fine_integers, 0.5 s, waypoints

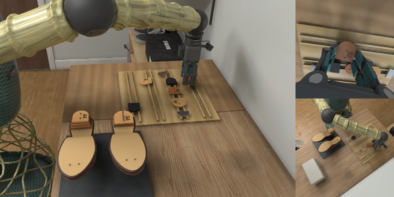R 846 117 58, 0 0 -100, 2 -100 0, 51. Base. Camera 694 -889 655, -1 82 -58, 100 3 3
84604,11675,5783,31404,283,-26,5071,0,0,0

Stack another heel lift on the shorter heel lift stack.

76840,-930,11493,30062,9006,-61,4049,5,2,0
